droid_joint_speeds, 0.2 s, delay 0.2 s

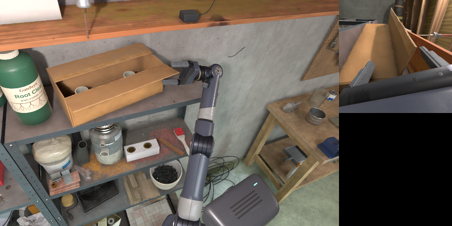R joints 85 46 8 117 109 25, 284 -398 1617, 80 58 16, -31 17 94, 110. Torso joints 578. Camera 115 400 2204, 13 -69 -71, -96 -26 8

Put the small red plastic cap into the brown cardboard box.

[0.28, -0.26, 0.38, -0.42, -0.35, 1.16, 0.46, 0.000]
